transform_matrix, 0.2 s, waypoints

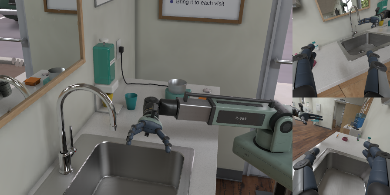R 658 -208 180, 57 82 -8, 80 -53 27, 113, tips 0 -66 146, 12 64 147, -12 64 147. L 663 204 186, 51 -86 -7, -83 -47 -31, 126, tips 0 75 145, 12 -74 147, -12 -74 147. Camera 1155 544 754, -49 -77 -41, -85 53 2
right matrix: -0.180 0.803 0.569 0.658 0.223 -0.530 0.818 -0.208 0.958 0.274 -0.084 0.180; gripper: 0.113; thumb: 0.000 -0.066 0.146; index: 0.012 0.064 0.147; middle: -0.012 0.064 0.147
left matrix: -0.235 -0.826 0.512 0.663 -0.218 -0.469 -0.856 0.204 0.947 -0.313 -0.070 0.186; gripper: 0.126; thumb: 0.000 0.075 0.145; index: 0.012 -0.074 0.147; middle: -0.012 -0.074 0.147

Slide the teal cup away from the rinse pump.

right matrix: -0.019 0.672 0.741 0.612 0.295 -0.704 0.646 -0.293 0.955 0.230 -0.185 0.168; gripper: 0.087; thumb: 0.000 -0.055 0.145; index: 0.012 0.047 0.147; middle: -0.012 0.047 0.147
left matrix: -0.235 -0.826 0.512 0.662 -0.218 -0.469 -0.856 0.204 0.947 -0.313 -0.070 0.186
